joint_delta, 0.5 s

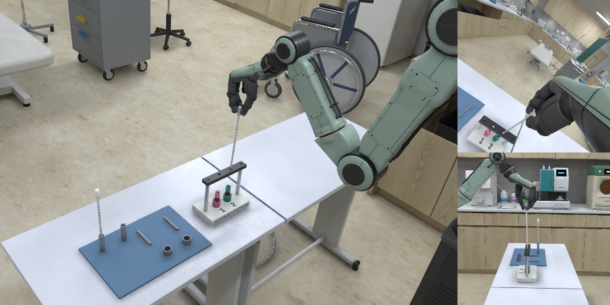R joints -3 9 129 -4 -99 5, 570 34 1106, 3 0 -100, 100 -5 3, 2, tips 19 44 149, 31 67 150, 8 63 149, -14 46 74. Torso joints 786. Camera -179 942 1742, 54 -63 -56, -71 -69 9

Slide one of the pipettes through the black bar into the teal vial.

R498492496499513502498t501506498i499495499m500498499r500501500
